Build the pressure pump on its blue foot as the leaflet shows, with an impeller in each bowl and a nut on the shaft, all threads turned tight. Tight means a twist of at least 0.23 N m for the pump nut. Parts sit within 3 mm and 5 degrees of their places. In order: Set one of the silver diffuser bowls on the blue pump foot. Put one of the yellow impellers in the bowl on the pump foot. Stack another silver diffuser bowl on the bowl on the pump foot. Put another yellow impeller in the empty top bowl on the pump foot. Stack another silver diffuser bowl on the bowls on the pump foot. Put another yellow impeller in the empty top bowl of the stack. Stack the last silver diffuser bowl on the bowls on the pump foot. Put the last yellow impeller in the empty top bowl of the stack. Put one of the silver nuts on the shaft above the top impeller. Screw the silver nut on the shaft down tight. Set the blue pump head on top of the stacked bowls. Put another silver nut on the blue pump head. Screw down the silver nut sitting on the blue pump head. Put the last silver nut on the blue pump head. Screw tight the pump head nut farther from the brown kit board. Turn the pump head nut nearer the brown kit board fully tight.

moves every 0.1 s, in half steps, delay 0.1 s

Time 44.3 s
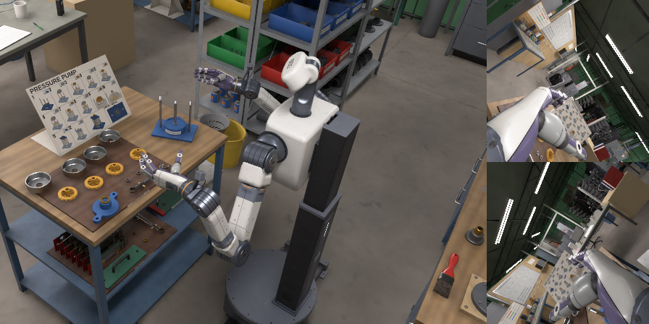C539 R486757704414485452451504587096t515488623i521606624m504606625r487607622l472604602e602817713 L463739543474485595597497526096t515512623i521394624m504394625r487393622l472396602e528823521

hold
R500498500 L500498500
R500490500e500490500 L500490500e500490500
R500478500e500478500 L500478500e500478500
R500468500e500468500 L500468500e501468503
R500460500e500460500 L500460500e500460500
R500452500e497454501 L500452500e499454497
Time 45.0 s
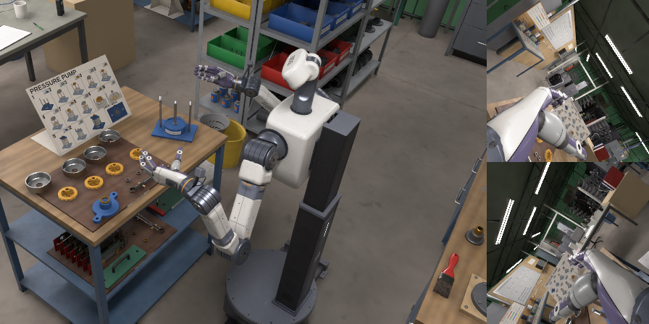C539 R486753704414485452451504587096t515488623i521606624m504606625r487607622l472604602e602814713 L463735543474485595597497526096t515512623i521394624m504394625r487393622l472396602e528819521

R500444500e494452504 L500444500e494448492
R500448500e497452503 L500448500e497452495
R500452500e499454502 L500454500e499454497
R500456500e500456500 L500456500e500456500
R500458500e501458498 L500458500e499458502
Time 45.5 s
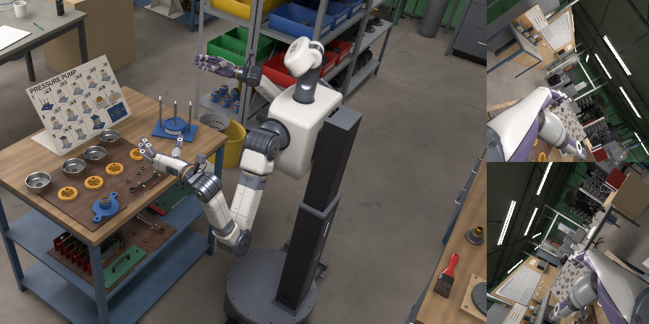C539 R486740704414484452451504587096t515488623i521606624m504606625r487607622l472604602e601801714 L463722543474485595597497526096t515512623i521394624m504394625r487393622l472396602e527807520

R500458500e501458498 L500458500e500458500
R500460500e503458499 L500460500e502458501
R500458500e502456501 L500456500e500456500
R500456500e500456500 L500454500e498456499
R500456500e500456500 L500456500e500456500
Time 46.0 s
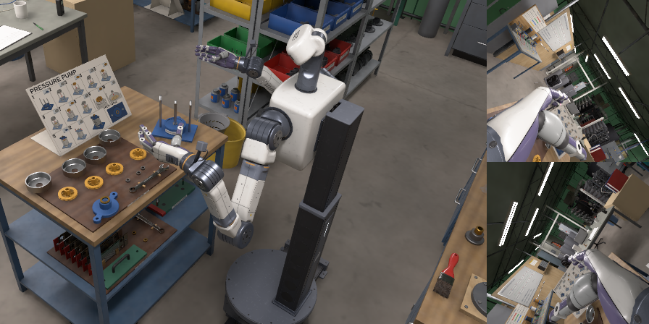C539 R486729704414484452451504587096t515488623i521606624m504606625r487607622l472604602e601790713 L463711543474485595597497526096t515512623i521394624m504394625r487393622l472396602e527796520

R500456500e500456500 L500456500e500456500
R500456500e500456500 L500456500e500456500
R500458500e501456498 L500458500e501458503
R500456500e500456500 L500456500e502456501
R500456500e500456500 L500456500e500456500
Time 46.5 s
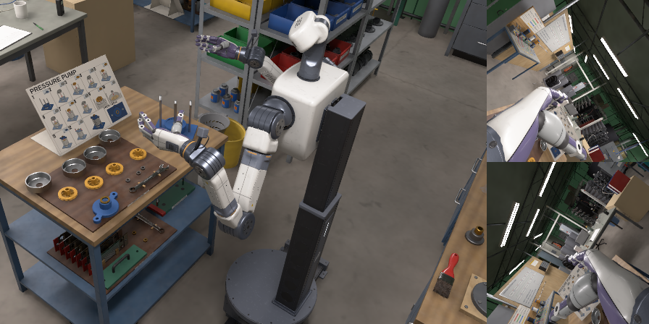C539 R486717704414485452451504587096t515488623i521606624m504606625r487607622l472604602e601779713 L463700543474485595597497526096t515512623i521394624m504394625r487393622l472396602e527784520

R500456500e500456500 L500456500e500456500
R500458500e503456499 L500458500e501458503
R500456500e500456500 L500456500e500456500
R500456500e500456500 L500456500e500456500
R500460500e503458499 L500460500e501460503
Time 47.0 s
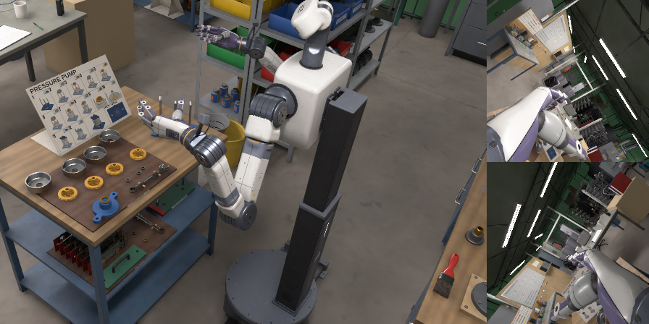C539 R486706704414485452451504587096t515488623i521606624m504606625r487607622l472604602e601768713 L463688543474485595597497526096t515512623i521394624m504394625r487393622l472396602e527773520

R500468500e508460496 L500466500e506464508
R500478500e508470494 L500478500e507474511
R500488500 L500488500
hold
hold
